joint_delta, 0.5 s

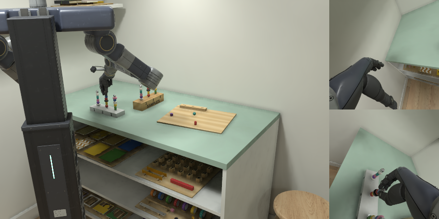R joints 61 50 -87 95 44 -59 11, 524 -199 122, 0 0 -100, 93 37 0, 5, tips 17 36 124, 24 53 125, 6 58 126, -10 43 56, -22 42 50. L joints -44 40 52 112 -24 -98 -24, 496 182 246, 0 0 -100, -100 0 0, 96, tips 15 12 123, 21 -106 124, 4 -106 125, -13 -107 122, -28 -104 102. Torso joints 662. Base. Camera -1255 -245 683, 92 -15 -36, -17 -98 -2

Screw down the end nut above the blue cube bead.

R500501500500500499501514t496493500i500510501m500506500r500497503l500499501 B500500500
